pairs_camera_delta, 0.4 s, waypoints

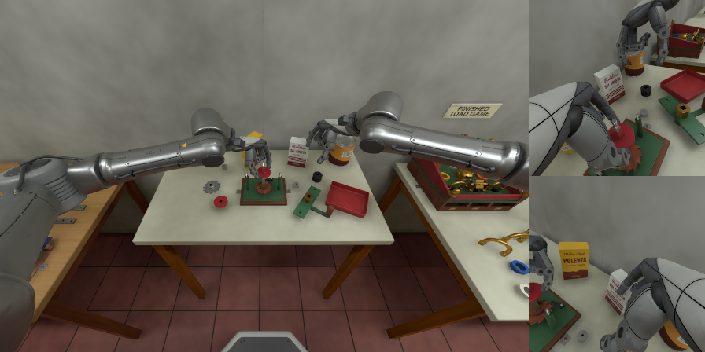R 162 -81 673, -36 71 60, -26 -70 67, 46, tips 12 8 133, 16 93 134, 7 48 80, -11 44 71. L -3 -20 666, 30 79 53, -57 60 -57, 25, tips 14 -21 134, 16 -77 135, 7 -48 67, -11 -47 60. Base. Head 0 46. Camera 1341, 0 -69 -72

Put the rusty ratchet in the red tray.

R: position x=-52 y=+13 z=-8 rotation rx=+0.1 ry=-2.8 rz=-2.8 grip=-22 thumb thumb_x=+4 thumb_y=+16 thumb_z=-11 index index_x=+1 index_y=-14 index_z=-11 middle middle_x=+0 middle_y=+0 middle_z=+0 ring ring_x=+0 ring_y=+0 ring_z=+0 | L: position x=-18 y=-54 z=-38 rotation rx=-0.1 ry=+0.1 rz=+0.1 grip=-15 thumb thumb_x=+1 thumb_y=-25 thumb_z=-6 index index_x=+3 index_y=+25 index_z=-7 middle middle_x=+0 middle_y=+0 middle_z=+0 ring ring_x=+0 ring_y=+1 ring_z=+0 | base forward=+0 left=+0 turn_left=+0.0
